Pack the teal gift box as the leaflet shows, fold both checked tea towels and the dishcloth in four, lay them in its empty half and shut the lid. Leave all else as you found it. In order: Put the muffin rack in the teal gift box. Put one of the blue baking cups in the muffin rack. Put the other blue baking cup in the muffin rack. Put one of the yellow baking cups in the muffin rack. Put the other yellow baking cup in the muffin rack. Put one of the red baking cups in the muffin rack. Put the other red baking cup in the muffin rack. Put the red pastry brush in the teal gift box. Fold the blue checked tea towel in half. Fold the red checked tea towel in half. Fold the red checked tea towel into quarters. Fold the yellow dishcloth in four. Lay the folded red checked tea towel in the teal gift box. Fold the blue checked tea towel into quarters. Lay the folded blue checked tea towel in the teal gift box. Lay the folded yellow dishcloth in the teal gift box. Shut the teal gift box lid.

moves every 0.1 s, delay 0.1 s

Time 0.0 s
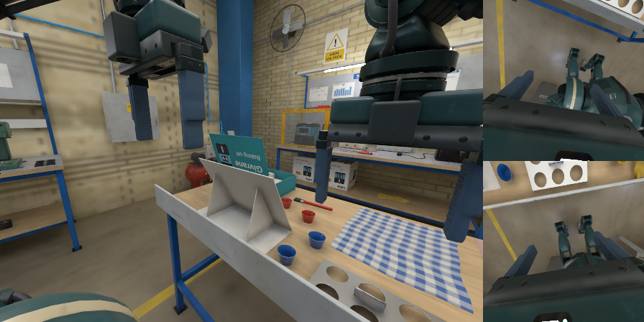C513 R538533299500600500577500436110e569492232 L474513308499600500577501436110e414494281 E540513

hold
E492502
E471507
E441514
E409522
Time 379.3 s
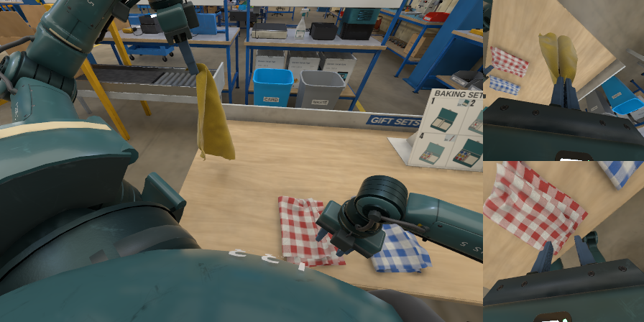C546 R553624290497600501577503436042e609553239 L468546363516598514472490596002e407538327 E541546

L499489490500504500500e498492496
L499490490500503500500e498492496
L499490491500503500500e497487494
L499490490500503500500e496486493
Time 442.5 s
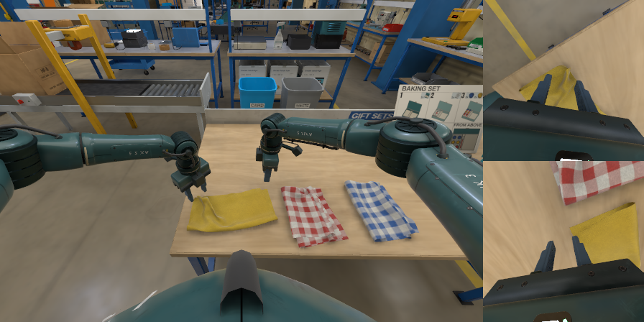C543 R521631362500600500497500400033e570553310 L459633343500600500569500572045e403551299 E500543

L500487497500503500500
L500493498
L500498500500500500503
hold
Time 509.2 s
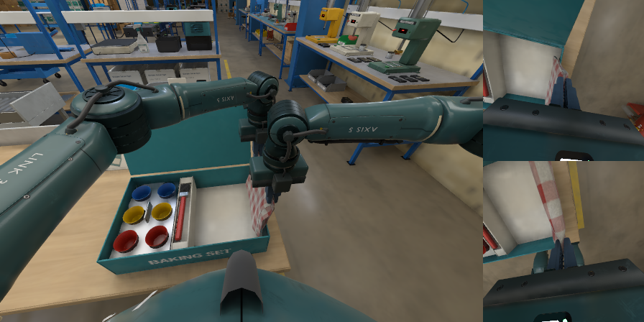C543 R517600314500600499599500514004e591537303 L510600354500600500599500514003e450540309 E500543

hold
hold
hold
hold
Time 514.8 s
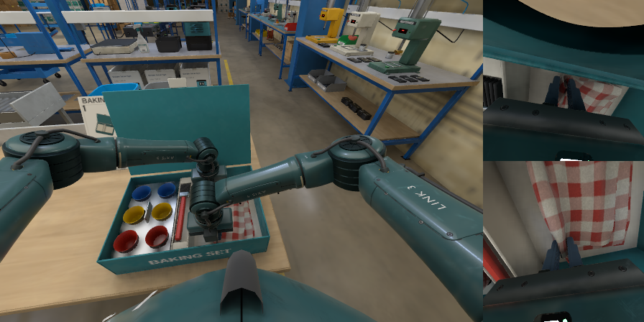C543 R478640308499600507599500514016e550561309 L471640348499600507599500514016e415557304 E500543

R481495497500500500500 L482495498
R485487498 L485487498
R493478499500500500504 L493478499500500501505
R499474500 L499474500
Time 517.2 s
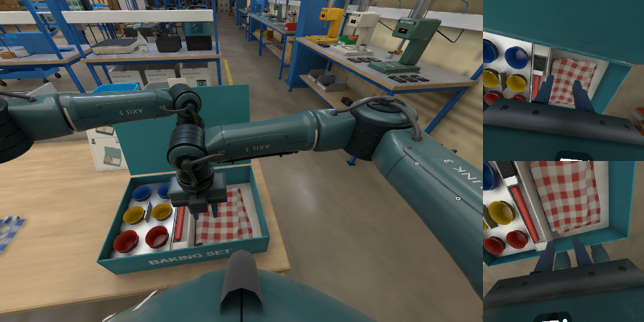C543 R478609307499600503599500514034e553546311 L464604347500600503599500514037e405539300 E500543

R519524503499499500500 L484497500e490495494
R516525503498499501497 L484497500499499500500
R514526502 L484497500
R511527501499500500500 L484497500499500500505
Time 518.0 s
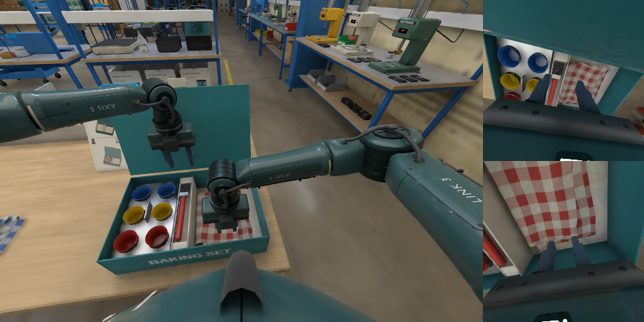C543 R489632309499600499599501515031e562558310 L450601347500600500599500515049e396538295 E500543

R502523500 L488498499
R501516500 L492498499
R500508500
L499500500500500500503
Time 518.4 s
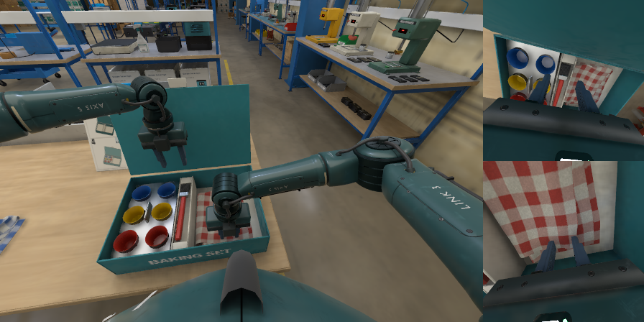C543 R489639309499600500599501515031e562562309 L446600346500600500599500516049e394538293 E500543

L500500500
R500500500
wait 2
R500501500
R500502500
R500502500
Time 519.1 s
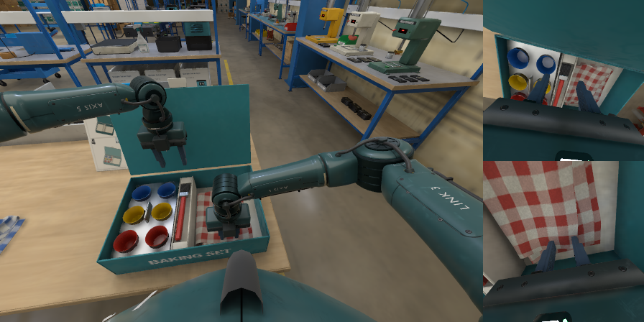C543 R489640309499600500599501515031e562562309 L446600346500600500599500516052e394538293 E500543

R500502500
R500503500
R500503500
R499502500500500500495
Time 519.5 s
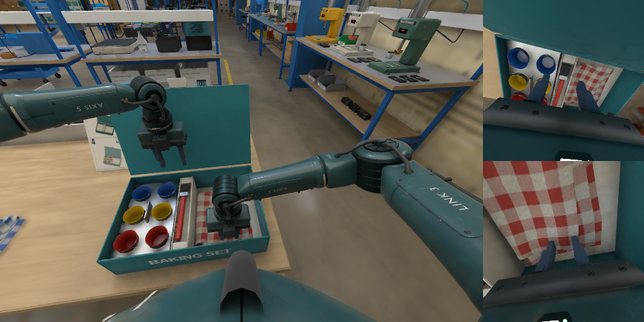C543 R489641309499600500599501515031e562563309 L446600346500600500599500516052e394538293 E500543

R498502500
R497502500500500500494
R497502500
R497501499500500500493
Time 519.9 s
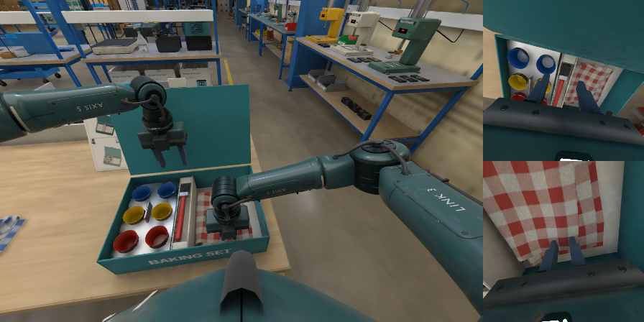C543 R488642309499600500599501515021e561563309 L446600346500600500599500516052e394538293 E500543

R497502499
R497502500500500500496
R497501500
R496502499500500500496
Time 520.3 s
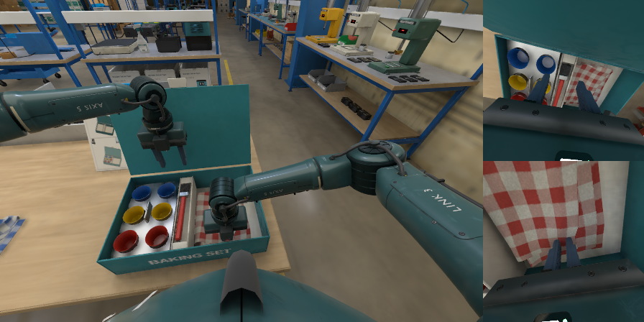C543 R487642309499600500599501515011e559564309 L446600346500600500599500516052e394538293 E500543

hold
R498502500500500501495
hold
hold
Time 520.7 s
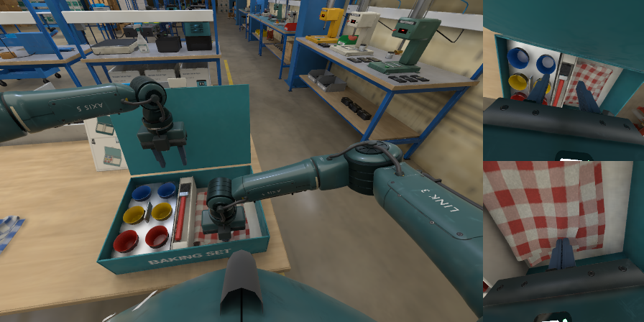C543 R486642309499600500599501515000e558564309 L446600346500600500599500516052e394538293 E500543

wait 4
R500503500
hold
hold
hold
R500498500
R500495500
R501492500
R502489500500500499500
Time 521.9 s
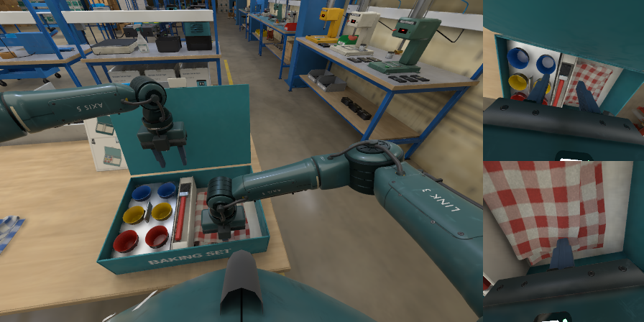C543 R486641308498600500599502515000e559563309 L446600346500600500599500516052e394538293 E500543

R504489501500500498500
R506492500500500496500
R510494500501500495500
R513495500501500494500
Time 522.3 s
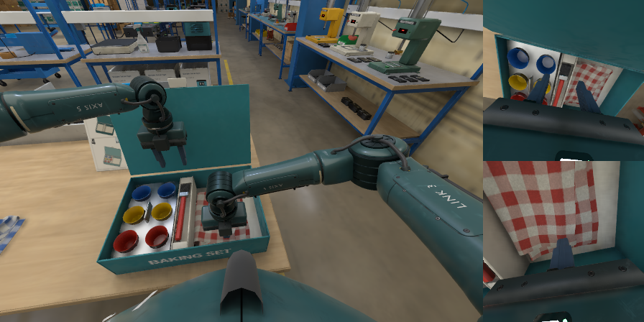C543 R488637309502600500599498515000e559560310 L446600346500600500599500516052e394538293 E500543

R512497500501500495500
R509498499
R504499499500500498500
R501500500
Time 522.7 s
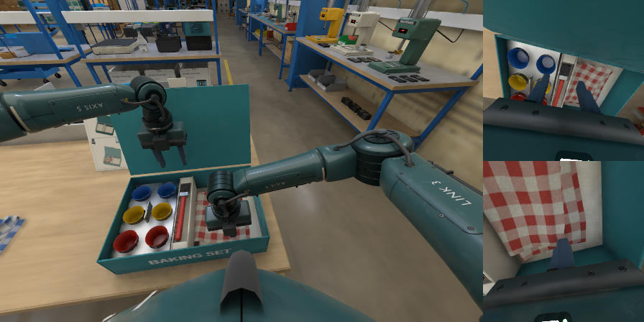C543 R492635309508600501599492515000e560558310 L446600346500600500599500516052e394538293 E500543

hold
hold
hold
hold
R497500500500500502512
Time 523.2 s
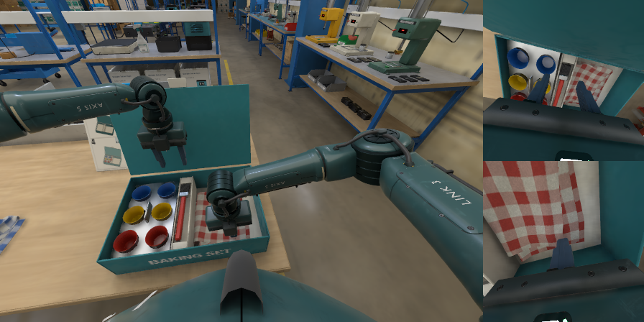C543 R493635309509600501598491515000e560558310 L446600346500600500599500516052e394538293 E500543

R494501500500499504534
R493501500499499505500
R491502500499500506533
R492504501499500505500
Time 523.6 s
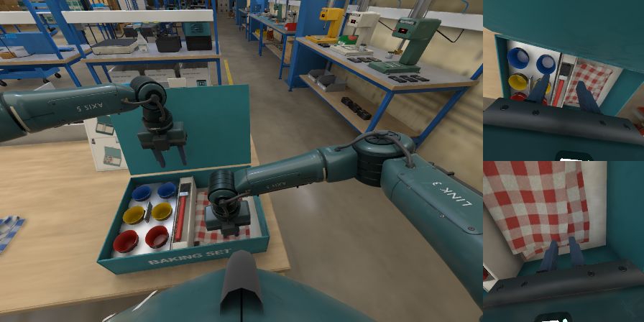C543 R490636308503600500599497516026e560559310 L446600346500600500599500516052e394538293 E500543

R494505501500500504500
R496508500
R497512500500500501500
R498511500
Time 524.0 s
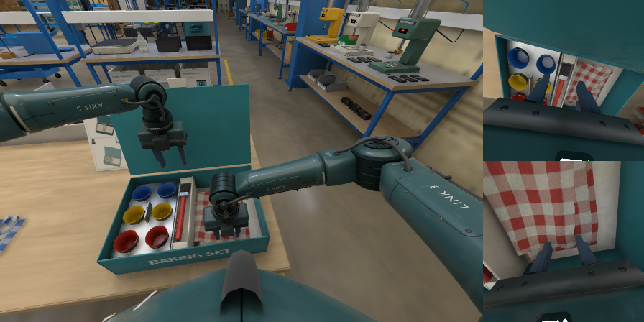C543 R488639309498600500599502516046e561561309 L446600346500600500599500516052e394538293 E500543

R499509500
hold
hold
hold
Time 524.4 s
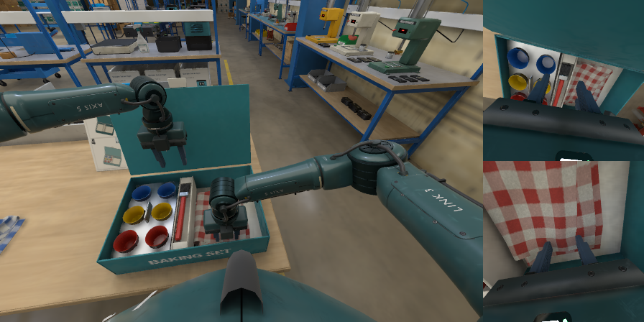C543 R487642309498600500599502516046e560563309 L446600346500600500599500516052e394538293 E500543

R500501500
hold
R500502500
R500502500
R500502500
R500503500
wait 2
R499503500500500500494
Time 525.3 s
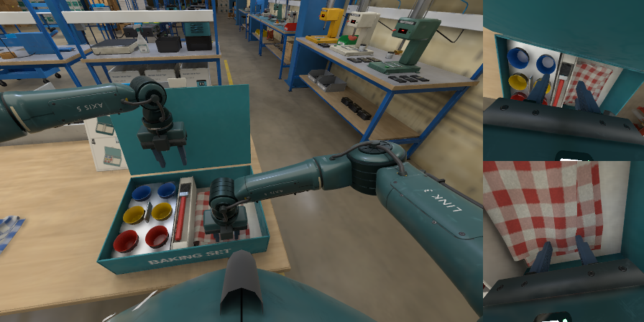C543 R487642309498600500599502516046e560564309 L446600346500600500599500516052e394538293 E500543

hold
R498502500500500501496
R497502499
R497503499499500500494
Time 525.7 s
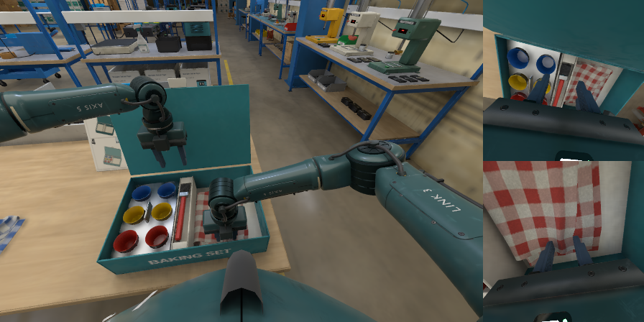C543 R487642309498600500599502516037e559564309 L446600346500600500599500516052e394538293 E500543

R497503499
R497502499500500500495
R496502499
R496503500500500501495
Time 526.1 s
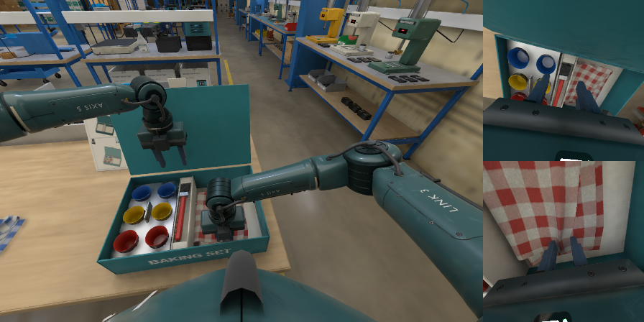C543 R485642308499600500599501516026e558564309 L446600346500600500599500516052e394538293 E500543

R497503499
R497502499500500500495
R496503499
R497503499500500500495
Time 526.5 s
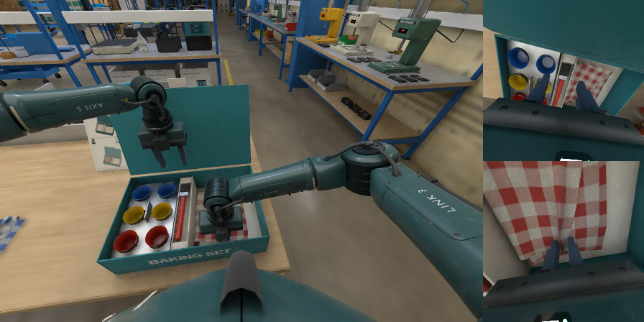C543 R484642308499600500599501516017e556564309 L446600346500600500599500516052e394538293 E500543

R497503499
R497503499499500501496
R497503499
R497503499500500500497
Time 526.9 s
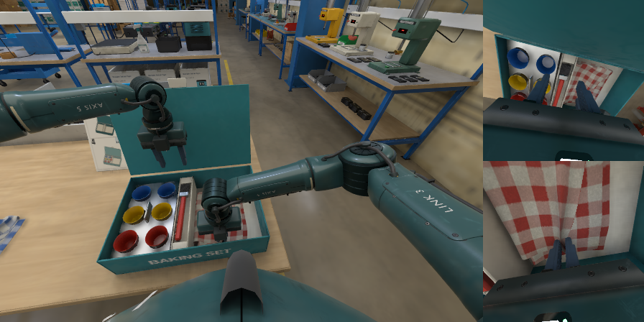C543 R483642308498600500599502516009e556564309 L446600346500600500599500516052e394538293 E500543

hold
R499503500
hold
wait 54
R500498500
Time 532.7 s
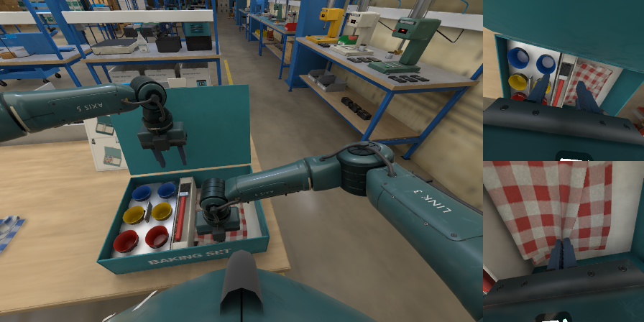C543 R482642308499600500599501516003e555564309 L446600346500600500599500516052e394538293 E500543

R500495499
R501491500500501500495
R502489500
R505490501500500499500
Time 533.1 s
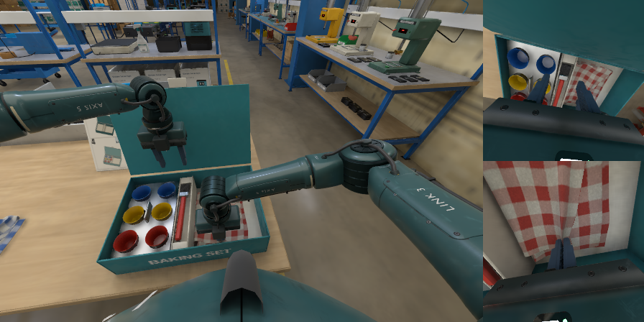C543 R483639308499600500599501515002e556562309 L446600346500600500599500516052e394538293 E500543

R508493500500500497500
R511495500500500496500
R514497500501500496500
R513498500501501496500
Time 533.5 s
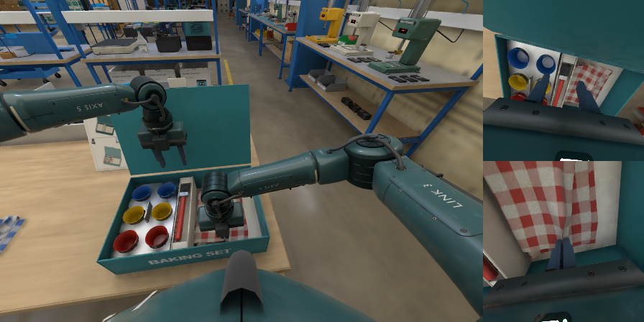C543 R488636308504600501599496515002e558560310 L446600346500600500599500516052e394538293 E500543

R510499500
R505500499500500498500
hold
R500501500500500500500
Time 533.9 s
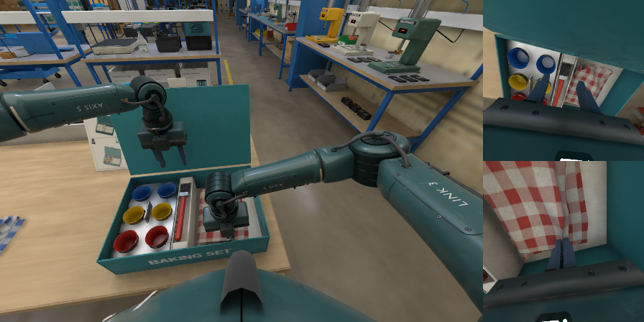C543 R490636308507600501599493515002e559559310 L446600346500600500599500516052e394538293 E500543

hold
R500500500
hold
hold
R505500501500500499500
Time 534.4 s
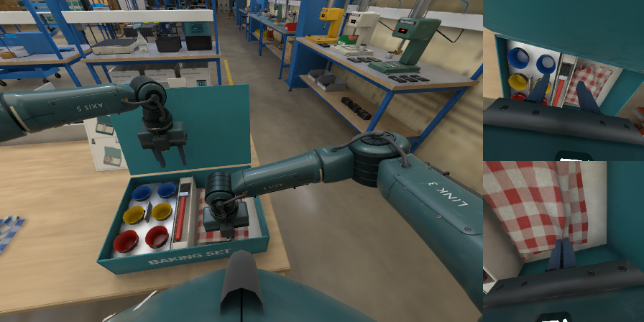C543 R490636308506600501599494515002e559559310 L446600346500600500599500516052e394538293 E500543

R510501501
R512502501501500498500
R512503502501500497500
R510503501501500496500
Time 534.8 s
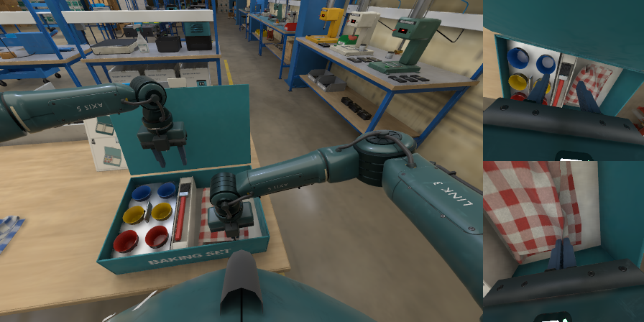C543 R494637308509600502599491515002e561559310 L446600346500600500599500516052e394538293 E500543

R507504500500500496500
R502506499
R498507499500500499500
R496506499
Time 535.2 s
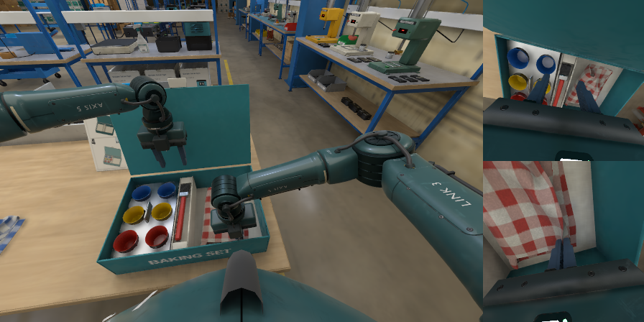C543 R496639308513599502598487515002e560560310 L446600346500600500599500516052e394538293 E500543

R496505499
hold
hold
R500500500
